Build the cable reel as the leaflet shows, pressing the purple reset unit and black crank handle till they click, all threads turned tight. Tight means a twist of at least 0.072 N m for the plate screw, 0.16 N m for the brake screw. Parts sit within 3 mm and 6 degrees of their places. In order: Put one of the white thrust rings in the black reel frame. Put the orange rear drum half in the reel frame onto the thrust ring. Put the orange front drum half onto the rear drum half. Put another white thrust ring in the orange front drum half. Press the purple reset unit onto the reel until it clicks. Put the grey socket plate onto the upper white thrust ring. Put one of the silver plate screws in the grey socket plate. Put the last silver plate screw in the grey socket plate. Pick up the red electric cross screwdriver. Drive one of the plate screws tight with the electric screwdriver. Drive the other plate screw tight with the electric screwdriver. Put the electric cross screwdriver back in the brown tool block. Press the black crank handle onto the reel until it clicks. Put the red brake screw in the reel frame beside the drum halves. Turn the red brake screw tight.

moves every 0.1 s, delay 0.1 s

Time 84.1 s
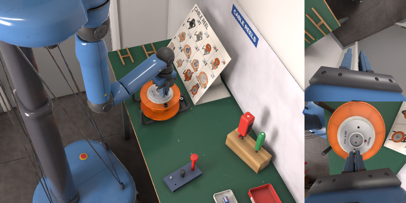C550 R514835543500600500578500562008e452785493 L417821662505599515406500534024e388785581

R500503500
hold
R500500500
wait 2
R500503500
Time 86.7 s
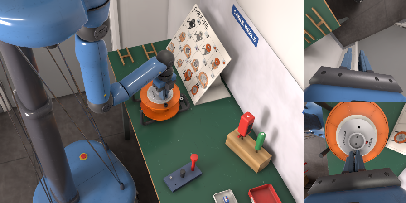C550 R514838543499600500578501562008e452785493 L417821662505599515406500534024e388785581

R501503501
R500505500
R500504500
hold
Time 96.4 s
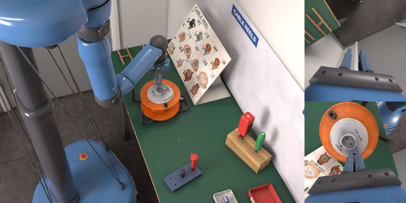C550 R507836563500600499400500503008e458785500 L417821662505599515406500534024e388785581

R500501500
hold
hold
R500503499
R500506499
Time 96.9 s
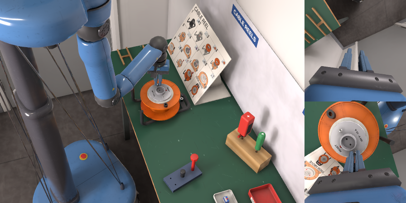C550 R507837563500600500400500503008e458785500 L417821662505599515406500534024e388785581

R500506500
R500508500
hold
hold
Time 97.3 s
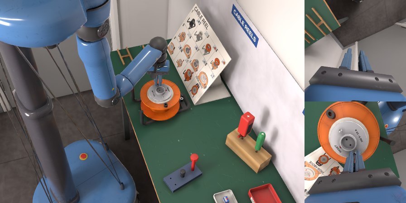C550 R507837563501600499400501503008e458785500 L417820662505599515406500534024e388785581

hold
R501505500
R502502500
R501501500
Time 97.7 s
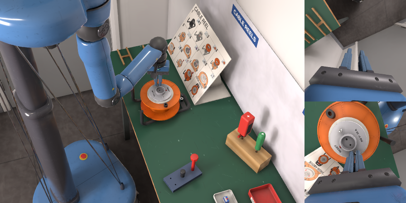C550 R507838563500600499400500503008e458785500 L417821662505599515406500534024e388785581

R500501501
R499501501
R498501500
R498501499
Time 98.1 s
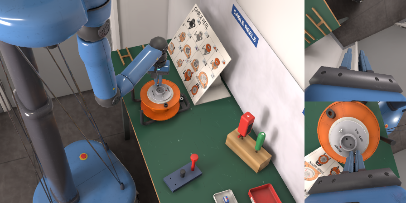C550 R507838563500600499400500503008e458785500 L417821662505599515406500534024e388785581

R498501498
R500501498
R501501498
R502501498
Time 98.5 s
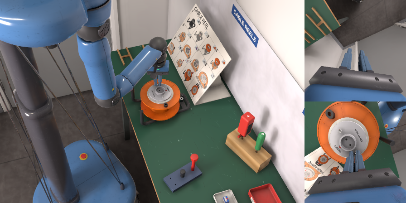C550 R507838562500600500400500503008e458785500 L417821662505599515406500534024e388785581

R502501499
R502501501
R501501502
R500503501
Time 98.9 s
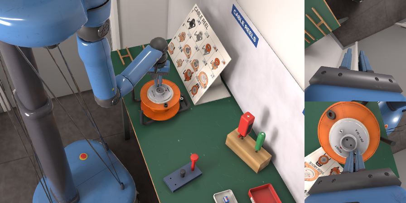C550 R508838562500600499400500503008e458785500 L417821662505599515406500534024e388785581

R499505500
R499504500
hold
hold
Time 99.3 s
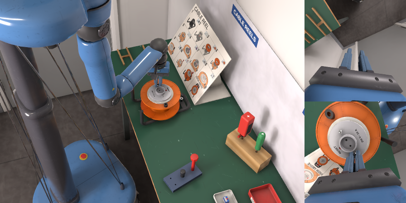C550 R507839563500600499400500503008e458785500 L417821662505599515406500534024e388785581

R500500500500500500540
R500500500500500500540
R500500500500500500540
R500500500500500500540
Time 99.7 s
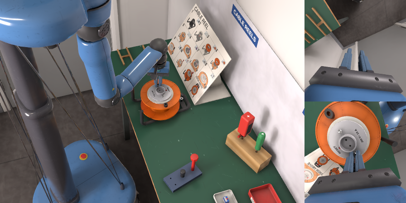C550 R507840563500600500400500503008e458785500 L417821662505599515406500534024e388785581

R500500500500500500540
R500500500500500500540
R500500499500500500531
hold
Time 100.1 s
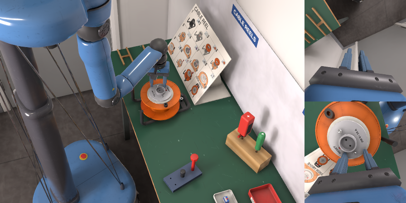C550 R507840563500600500400500503048e458785500 L417821662505599515406500534024e388785581

hold
hold
hold
hold
hold
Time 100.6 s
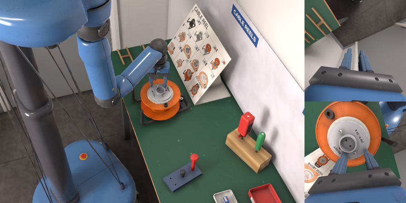C550 R507840562500600500400500503066e458785500 L417821662505599515406500534024e388785581

hold
R500498500
R502489499501502500500
R507481495501506500500
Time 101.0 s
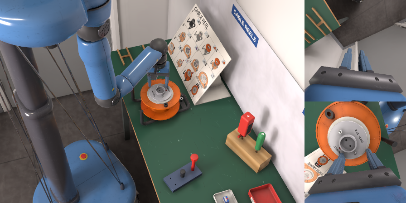C550 R508838562500600500400500504066e458785500 L417821662505599515406500534024e388785581

R521481486502517499500
R534485478504527498500
R540488474505532498500
R542488473504534498500
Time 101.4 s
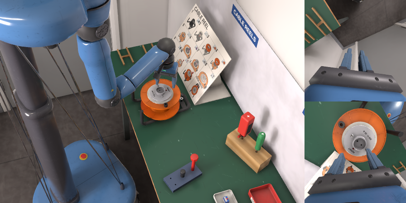C550 R520831554503600505408501539066e459785499 L417821662505599514406500534024e388785581

R543488473503534497500
R543487473503534496500
R543487472503534495500
R543487472502534495500
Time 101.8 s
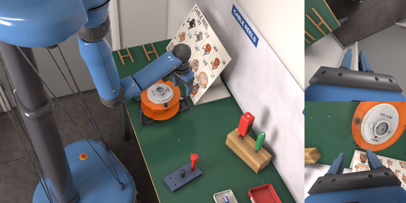C550 R539825542511599507440501580066e464785500 L417821662505599515406500534024e388785581

R543488471501534495500
R543488471501534495500
R543488471501534494500
R543487470500534494500
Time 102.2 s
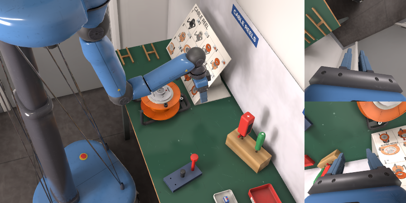C550 R558820529521598501488502599066e474783502 L417821662505599515406500534024e388785581

R541487470500534495500
R541487470499534495500
R541487470498534494500
R541487470498533494500
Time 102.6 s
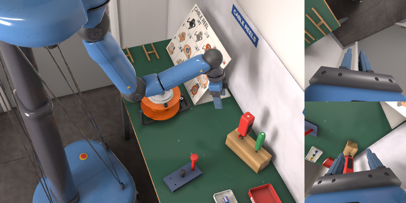C550 R577814516525596488539502592066e487779504 L417821662505599515406500534024e388785581

R539487471498532495500
R535489473498529496500
R526492480498522497500
R515494488498514498500
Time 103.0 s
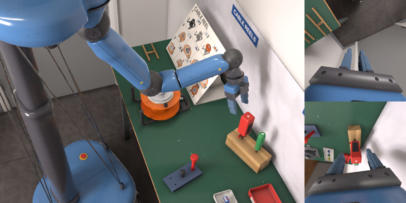C550 R592810505523594475574501568066e502771504 L417821662505599515406500534024e388785581

R508496494499507499500
R503498497500503499500
R501499499
hold
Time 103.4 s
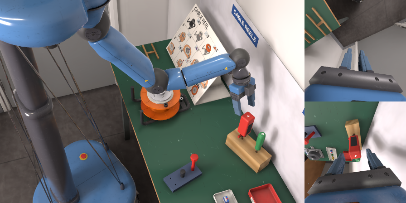C550 R594809503522594472579500562066e504770504 L417821662505599515406500534024e388785581

R500499500500500500500
hold
R500500500
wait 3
R502508497
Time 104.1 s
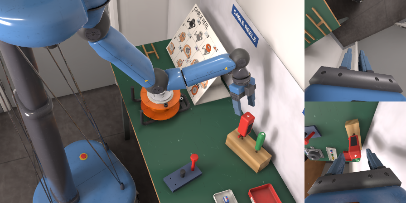C550 R594809503522594472579500562066e504770504 L417821662505599515406500534024e388785581

R504517494
R505522491
R505523491499500499500
R505524491
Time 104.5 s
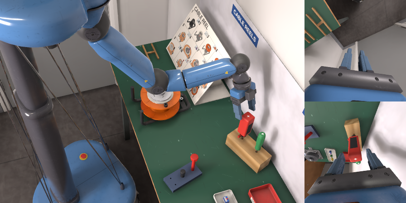C550 R596816500522593472579500562066e505770503 L417821662505599515406500534024e388785581

R505524492
R505522493
R505521494
R504516495
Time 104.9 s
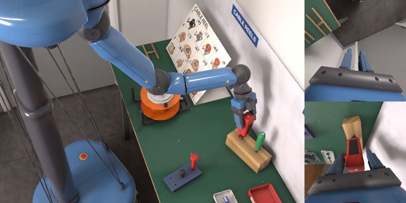C550 R598827497522593471579500562066e506769502 L417821662505599515406500534024e388785581

R503510496
R501505498
hold
hold
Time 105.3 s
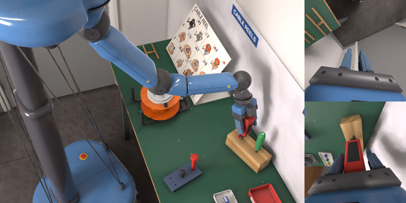C550 R599831495522593471579500562066e507768502 L417821662505599515406500534024e388785581

hold
R500500500500500500460
R500500500500500500460
R500500500500500500460
R500499500500500500460
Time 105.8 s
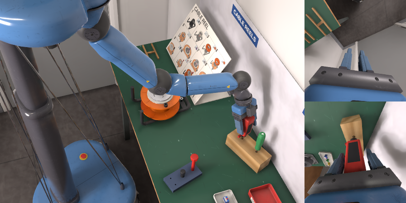C550 R599831495522593471579500562053e507768502 L417821662505599515406500534024e388785581

R500499500500500500460
R500499500500500500490
R500499500500500500490
R500499500500500500490
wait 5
R499488500
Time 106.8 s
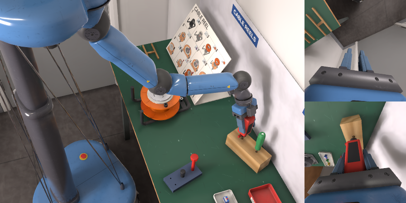C550 R599831495522593471579500562046e507768502 L417821662505599515406500534024e388785581

R499476500
R500468500
R499464500
R497463502500499500500
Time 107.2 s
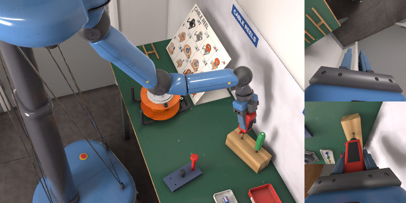C550 R599821495522593471578500562046e507769502 L417821662505599515406500534024e388785581

R492466506500495500500
R479472516500488500500
R465479526500480500500
R459482532500476500500
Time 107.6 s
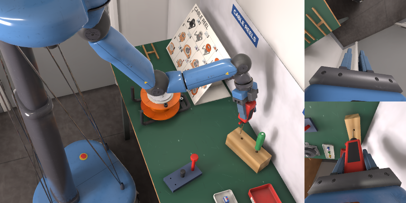C550 R593808500526593475570500572046e498774503 L417821662505599515406500534024e388785581

R457482533500476500500
R457482533500476501500
R458483532500475501500
R458485533500475500500
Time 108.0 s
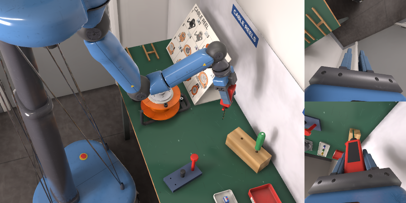C550 R574800515533593486539500592046e483780503 L417821662505599515406500534024e388785581

R457486533500475500500
R456488534500475501500
R455490534500475501500
R454493534500475500500
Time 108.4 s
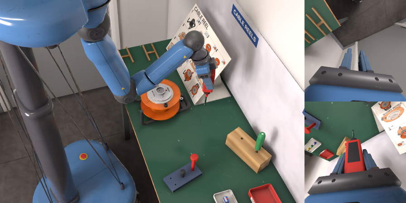C550 R555794529536593499502500600046e471783503 L417821662505599515406500534024e388785581

R454495535500475500500
R454497535500475500500
R454499534501476501500
R454501534500476501500
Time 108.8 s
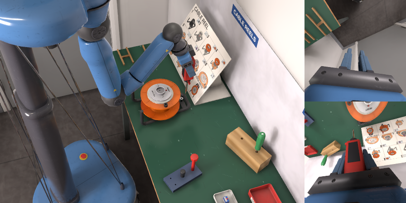C550 R535792544534593512465501594046e461785500 L417821662505599515406500534024e388785581

R454502534500475500500
R455506533501475500500
R459509530501478501500
R471511521500485501500
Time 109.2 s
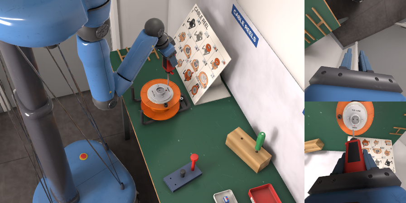C550 R516794558528593524434500575046e455785495 L417821662505599515406500534024e388785581

R484511512500491500500
R493508506
R497504503500498501500
hold
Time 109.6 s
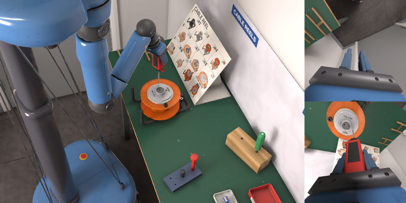C550 R509798563525593527426500567046e453785493 L417821662505599515406500534024e388785581

R499500500
hold
hold
hold
R500502499
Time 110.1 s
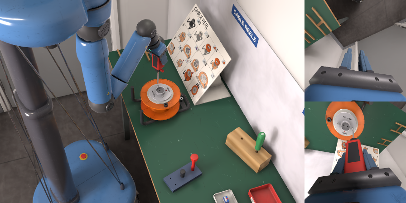C550 R509799563524593527425500567046e453785493 L417821662505599515406500534024e388785581

R501506499500500499500
R500506499
R499505500
R500504500
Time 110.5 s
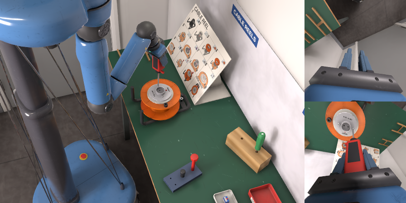C550 R509801563524593527425501567046e452785492 L417821662505599515406500534024e388785581

R501505500
hold
R501506501
hold
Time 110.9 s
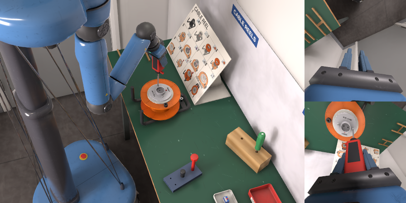C550 R509802563525593527425501567046e452785492 L417821662505599515406500534024e388785581

hold
R501506500
hold
R501506500
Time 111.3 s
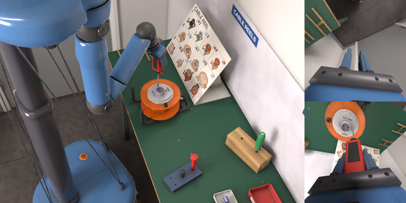C550 R509802563524593527425501567046e452785492 L417821662505599515406500534024e388785581

hold
hold
R501506500
hold
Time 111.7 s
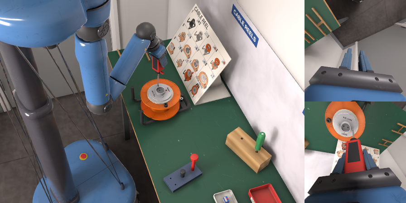C550 R509802563525593527425501567046e452785492 L417821662505599515406500534024e388785581

R501506500
hold
hold
R501506501
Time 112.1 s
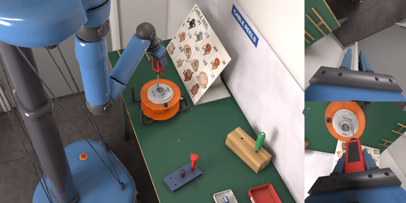C550 R509802563525593527425501567046e452785492 L417821662505599515406500534024e388785581

hold
R501506500
hold
R501506500
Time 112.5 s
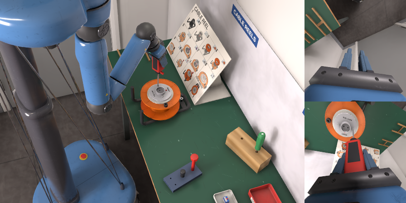C550 R509802563524593527425501567046e452785492 L417821662505599515406500534024e388785581

hold
R501506500
hold
hold
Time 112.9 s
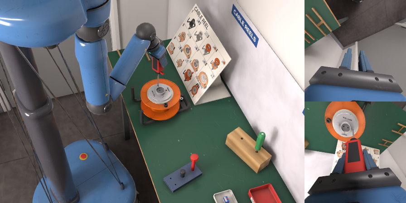C550 R509802563524593527425501567046e452785491 L417821662505599515406500534024e388785581

hold
hold
hold
hold
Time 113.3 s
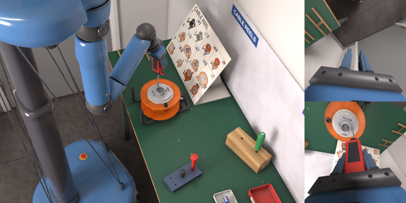C550 R509803563524593527425501566046e451785491 L417821662505599515406500534024e388785581

hold
hold
hold
hold
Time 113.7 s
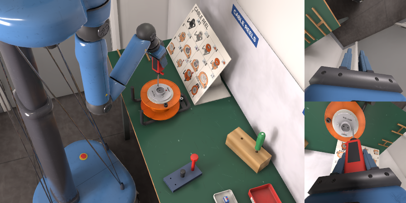C550 R509803563524593527425501566046e451785491 L417821662505599515406500534024e388785581

hold
hold
hold
R501500500
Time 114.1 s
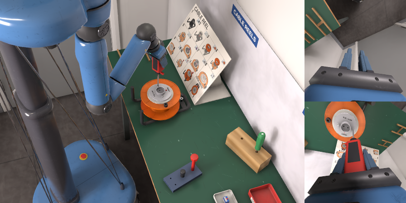C550 R509803563524593527424501565046e451785491 L417821662505599515406500534024e388785581

R501494499
R501487499
R501479497
R503476488501500500500
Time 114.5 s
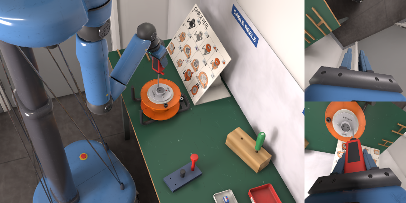C550 R510800563524593527425501567046e453785493 L417821662505599514406500534024e388785581

R506481476
R510492468
R511504467
R508510476
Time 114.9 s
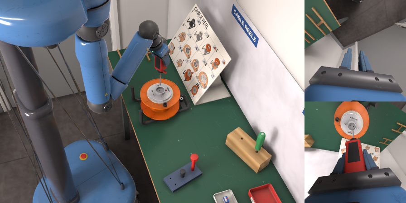C550 R513794552524593527425500566046e449785491 L417821662505599514406500534024e388785581

R504510488
R501507495
R500504498
hold
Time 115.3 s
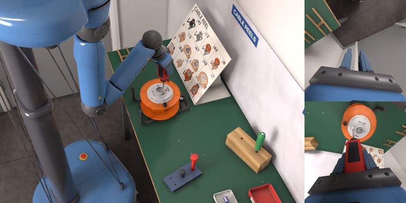C550 R515798547524593527425500566046e446785489 L417821662505599515406500534024e388785581

hold
hold
hold
hold
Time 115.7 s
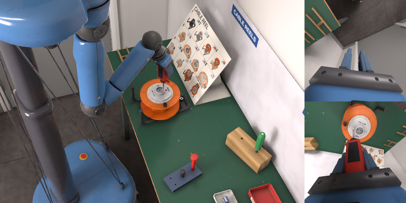C550 R515799547524593527425500566046e446785489 L417821662505599515406500534024e388785581

hold
R499502501
R499506501
R500506500
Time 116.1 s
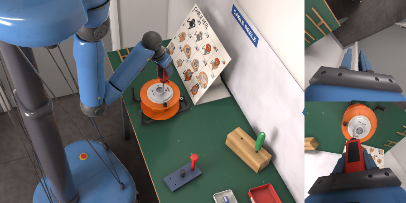C550 R515800547524593527425500566046e446785488 L417821662505599515406500534024e388785581

R500505499
R500505500
R500507500
R500508501
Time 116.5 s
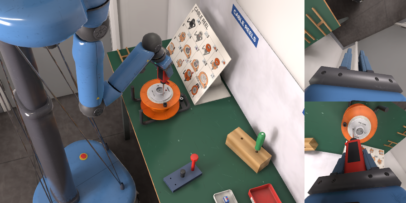C550 R515801547525593527425501566046e445785488 L417820662505599515406500534024e388785581

R501508501
hold
hold
hold
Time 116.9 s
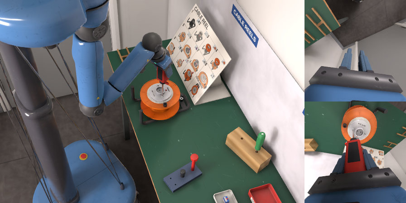C550 R514801547523594527425499566046e446785488 L417821662505599515406500534024e388785581

R503508500
hold
hold
R502508502
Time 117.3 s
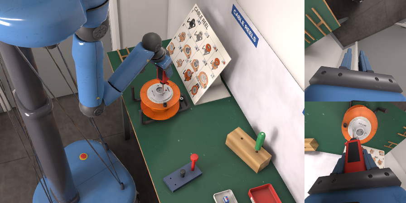C550 R514801547523594527425499566046e446785488 L417821662505599515406500534024e388785581

R503508501
hold
hold
hold
